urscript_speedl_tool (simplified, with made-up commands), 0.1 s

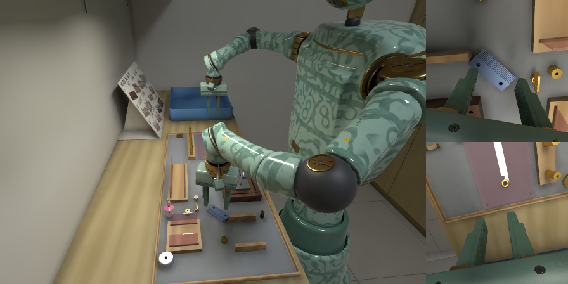R 11 431 1046, 0 100 0, -99 0 -10, 27. L 24 514 549, 1 100 0, -98 1 21, 49. Base. Camera 570, 1 49 87, 100 -3 0

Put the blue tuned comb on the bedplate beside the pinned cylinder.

right: speedl(in_tool([0.000, 0.000, 0.000, 0.00, 0.00, 0.00]), a=5)
right: rq_move(193)
left: speedl(in_tool([-0.009, -0.017, 0.003, 0.00, 0.00, -1.55]), a=5)
left: rq_move(142)
set_base([0.000, 0.000, 0.00])
